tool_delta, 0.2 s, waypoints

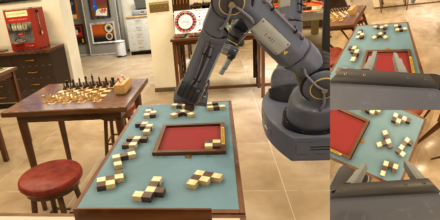R 197 351 1487, -55 83 -11, -33 -9 94, 97. L 55 387 1163, 3 45 89, 98 18 -12, 41. Base. Camera 550, -3 33 94, 99 10 0

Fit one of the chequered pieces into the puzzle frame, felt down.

R523503565509489493500 L484454542494485496500 B500500500
